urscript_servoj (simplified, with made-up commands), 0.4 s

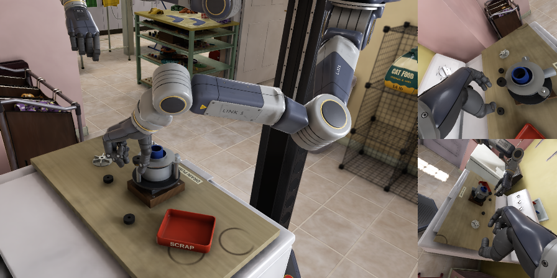R joints 68 93 -84 75 126 -84 -70, 480 -327 273, 0 0 -100, 22 98 0, 16, tips 17 25 107, 17 68 108, 6 43 74, -10 40 66, -22 39 60. L joints 17 64 -57 60 77 -75 -47, 589 29 152, 1 0 -100, -24 97 0, 35, tips 15 -22 124, 24 -72 125, 7 -72 125, -9 -40 65, -22 -39 59. Torso joints 724. Base. Camera 913 550 567, -64 -59 -49, -71 70 7
right: servoj([1.1897, 1.6304, -1.4586, 1.3049, 2.2059, -1.4691, -1.2241])
right: rq_move(214)
right: set_thumb([0.017, 0.025, 0.107])
right: set_index([0.017, 0.068, 0.108])
right: set_middle([0.006, 0.043, 0.074])
right: set_ring([-0.010, 0.040, 0.066])
right: set_little([-0.022, 0.039, 0.060])
left: servoj([0.3020, 1.1147, -0.9934, 1.0429, 1.3374, -1.3107, -0.8188])
left: rq_move(161)
left: set_thumb([0.015, -0.022, 0.124])
left: set_index([0.024, -0.072, 0.125])
left: set_middle([0.007, -0.072, 0.125])
left: set_ring([-0.009, -0.040, 0.065])
left: set_little([-0.022, -0.039, 0.059])
set_torso([0.724])
set_base([0.000, 0.000, 0.0000])

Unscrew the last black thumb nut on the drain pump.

right: set_middle([0.006, 0.043, 0.075])
right: set_ring([-0.011, 0.040, 0.066])
right: set_little([-0.021, 0.039, 0.060])
left: servoj([0.2319, 1.1612, -0.9826, 1.0042, 1.4496, -1.4453, -1.0158])
left: rq_move(160)
left: set_index([0.024, -0.072, 0.126])
left: set_ring([-0.010, -0.040, 0.065])
left: set_little([-0.021, -0.039, 0.059])
set_base([0.000, 0.000, -0.0001])
